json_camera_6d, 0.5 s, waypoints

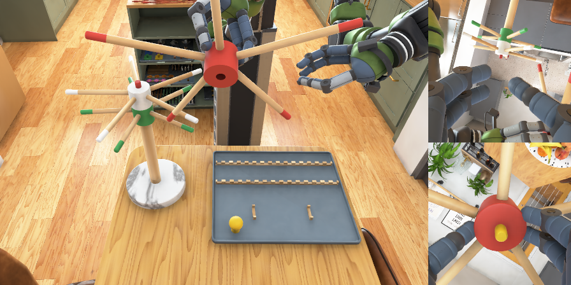R 12 -143 517, -6 92 -39, 75 30 59, 42, tips 0 -30 145, 12 29 146, -12 29 146. L 184 -137 662, -88 12 47, -21 78 -59, 18, tips 0 18 145, 12 -17 147, -12 -17 147. Base. Camera 1762, 0 -72 -69
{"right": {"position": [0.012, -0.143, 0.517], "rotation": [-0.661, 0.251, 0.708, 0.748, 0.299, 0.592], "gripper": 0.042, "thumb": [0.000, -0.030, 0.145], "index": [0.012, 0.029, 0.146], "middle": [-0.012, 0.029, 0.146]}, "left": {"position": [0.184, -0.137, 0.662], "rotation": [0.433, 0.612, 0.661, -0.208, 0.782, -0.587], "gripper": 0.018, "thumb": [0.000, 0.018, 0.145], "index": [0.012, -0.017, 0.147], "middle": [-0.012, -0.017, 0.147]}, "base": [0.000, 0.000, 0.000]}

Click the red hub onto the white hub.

{"right": {"position": [0.000, -0.114, 0.485], "rotation": [-0.484, -0.472, 0.737, 0.874, -0.221, 0.433], "gripper": 0.028, "thumb": [0.000, 0.000, 0.133], "index": [0.012, 0.001, 0.137], "middle": [-0.012, 0.001, 0.136]}, "left": {"position": [0.184, -0.138, 0.662], "rotation": [0.433, 0.613, 0.661, -0.209, 0.782, -0.588], "gripper": 0.017, "thumb": [0.000, 0.018, 0.146], "index": [0.012, -0.017, 0.147], "middle": [-0.012, -0.017, 0.147]}, "base": [0.000, 0.000, 0.000]}
